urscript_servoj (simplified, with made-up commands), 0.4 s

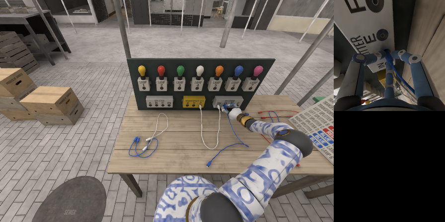R joints 59 71 32 76 84 35 77, 712 -290 100, 92 25 -31, -40 57 -71, 16, tips 0 -17 145, 13 7 146, -14 9 145. Torso joints 568. Base. Head 0 46. Camera 21 151 774, 70 0 -72, 0 -100 0
servoj([1.0346, 1.2448, 0.5639, 1.3268, 1.4663, 0.6119, 1.3437])
rq_move(226)
set_thumb([0.000, -0.017, 0.145])
set_index([0.013, 0.007, 0.146])
set_middle([-0.014, 0.009, 0.145])
set_torso([0.568])
set_base([0.000, 0.000, 0.0000])
set_head([0.0010, 0.7989])

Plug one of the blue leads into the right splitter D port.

servoj([1.0336, 1.2452, 0.5633, 1.3267, 1.4648, 0.6126, 1.3456])
rq_move(192)
set_thumb([0.000, -0.027, 0.147])
set_index([0.022, 0.013, 0.147])
set_middle([-0.021, 0.012, 0.146])
set_base([0.000, 0.000, 0.0002])
